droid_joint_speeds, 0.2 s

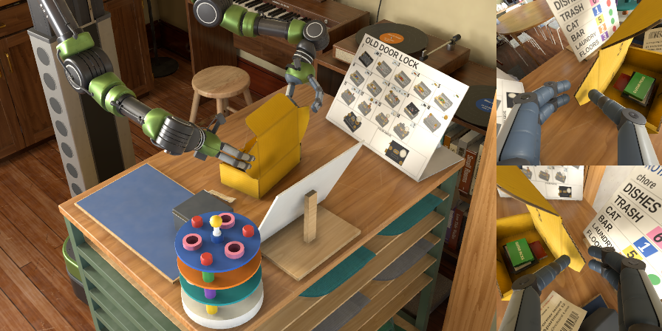R joints 4 27 60 52 -97 1, 696 -86 166, 56 62 -55, 82 -50 28, 26, tips 0 -22 145, 12 21 146, -12 21 147. L joints 17 25 64 51 -103 -2, 680 215 165, 62 -55 -55, -76 -59 -27, 26, tips 0 22 145, 12 -21 147, -12 -21 147. Torso joints 788. Base. Camera 1597 -1097 1160, -53 60 -60, 77 64 -4

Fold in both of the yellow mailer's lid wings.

[-0.01, 0.03, -0.07, 0.00, 0.03, -0.02, 0.79, 0.000, 0.000, 0.000, 0.000, 0.000, 0.000, 0.000, 0.000, 0.000, -0.01, 0.03, -0.06, 0.00, 0.03, -0.02, 0.79, 0.000, 0.000, 0.000, 0.000, 0.000, 0.000, 0.000, 0.000, 0.000, 0.000, 0.000, 0.000, 0.00]
